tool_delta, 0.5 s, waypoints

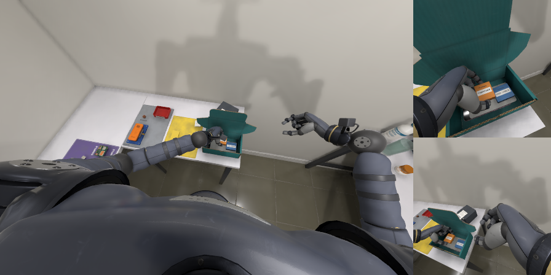R 323 479 297, -70 71 13, 18 0 98, 18, tips 15 24 124, 16 70 125, 6 44 75, -10 40 66, -22 39 60. L 86 689 344, 44 89 -9, -20 0 -98, 26, tips 15 -19 124, 15 -75 125, 6 -45 62, -10 -43 56, -22 -41 51. Base. Head 12 62. Camera 768, 0 89 46, 100 0 0

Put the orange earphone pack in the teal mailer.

R500500500499500501499t500500500i500500500m500500499r500500500l501500500 L478501543500500500484t501489499i501511498m500500500r500500500l500500500 B500500499
